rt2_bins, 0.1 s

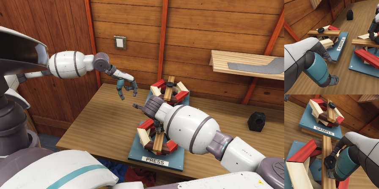R 595 -46 133, 0 -1 -100, 100 5 0, 26, tips 17 27 153, 25 90 154, 9 56 78. L 644 224 182, -11 -24 -96, -90 43 -1, 32, tips 21 -22 153, 22 -94 155, 8 -54 93. Base. Camera 3 -376 839, 63 49 -60, 62 -78 1

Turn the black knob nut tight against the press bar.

0 128 128 131 128 128 128 176 129 125 128 127 132 128 128 127 131 128 128 128 128 128 128 187 128 128 128 128 128 128 128 128 128 128 128 128
